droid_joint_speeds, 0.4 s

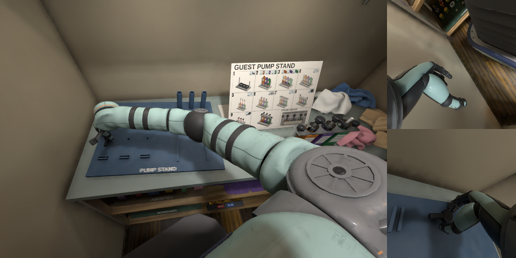R joints 69 13 -59 58 55 -65 56, 608 43 855, 0 0 -100, 92 38 0, 37, tips 13 14 105, 20 64 106, 5 64 105. L joints -37 9 -4 86 9 -42 3, 24 326 526, -48 23 -85, -86 5 50, 39, tips 13 -4 104, 12 -75 105, 6 -36 62. Torso joints 269. Base. Head -31 46. Camera 110 -41 1391, 52 -36 -77, -52 -85 5

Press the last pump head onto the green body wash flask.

[0.00, 0.00, 0.00, 0.00, 0.00, 0.00, 0.00, 0.85, 0.000, 0.009, 0.000, 0.000, -0.017, 0.000, 0.000, -0.014, 0.000, 0.00, 0.00, 0.00, 0.00, 0.00, 0.00, 0.00, 0.51, 0.000, 0.000, 0.000, 0.000, 0.000, 0.000, 0.000, 0.000, 0.000, 0.000, 0.000, 0.000, 0.000, 0.00, 0.00]
